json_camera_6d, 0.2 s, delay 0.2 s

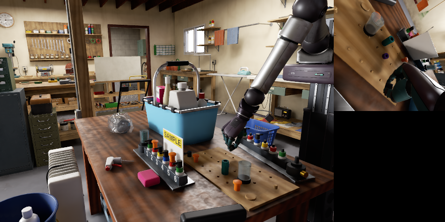R 289 158 976, 10 82 57, -85 37 -38, 4, tips 15 34 124, 15 61 125, 7 45 63, -10 43 56, -22 42 51. Base. Camera 435, -3 -97 -22
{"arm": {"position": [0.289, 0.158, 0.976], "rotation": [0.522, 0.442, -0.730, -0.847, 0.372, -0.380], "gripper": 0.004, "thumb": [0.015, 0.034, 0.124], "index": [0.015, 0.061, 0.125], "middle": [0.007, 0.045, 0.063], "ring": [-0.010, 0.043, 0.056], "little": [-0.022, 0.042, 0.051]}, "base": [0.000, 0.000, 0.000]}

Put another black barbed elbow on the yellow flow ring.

{"arm": {"position": [0.277, 0.158, 0.978], "rotation": [0.341, 0.720, -0.604, -0.939, 0.242, -0.243], "gripper": 0.000, "thumb": [0.016, 0.045, 0.121], "index": [0.018, 0.050, 0.122], "middle": [0.007, 0.045, 0.063], "ring": [-0.010, 0.043, 0.055], "little": [-0.022, 0.042, 0.051]}, "base": [0.000, 0.000, 0.000]}
